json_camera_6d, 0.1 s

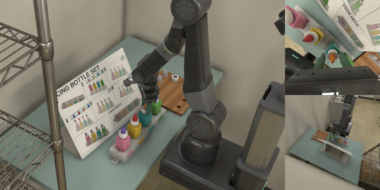R 14 54 1645, -6 75 65, -26 -64 72, 47. Base. Camera 1242, 6 -75 -65
{"arm": {"position": [0.014, 0.054, 1.645], "rotation": [-0.963, 0.128, -0.238, -0.264, -0.644, 0.718], "gripper": 0.047}, "base": [0.000, 0.000, 0.000]}

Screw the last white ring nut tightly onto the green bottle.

{"arm": {"position": [0.015, 0.052, 1.643], "rotation": [-0.963, 0.128, -0.238, -0.263, -0.644, 0.718], "gripper": 0.047}, "base": [0.000, 0.000, 0.000]}
